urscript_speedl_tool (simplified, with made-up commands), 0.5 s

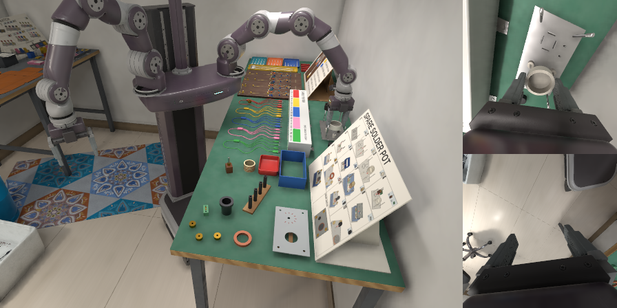R -498 542 742, 0 100 0, 86 0 51, 94. L 465 619 1097, 0 100 1, 100 0 0, 56. Base. Camera 1482, 0 58 81, 100 0 0

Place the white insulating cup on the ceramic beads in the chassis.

right: speedl(in_tool([0.000, 0.000, 0.000, 0.00, 0.00, 0.00]), a=5)
right: rq_move(0)
left: speedl(in_tool([-0.001, -0.001, 0.015, 0.00, 0.00, 0.00]), a=5)
left: rq_move(111)
set_base([0.000, 0.000, 0.000])
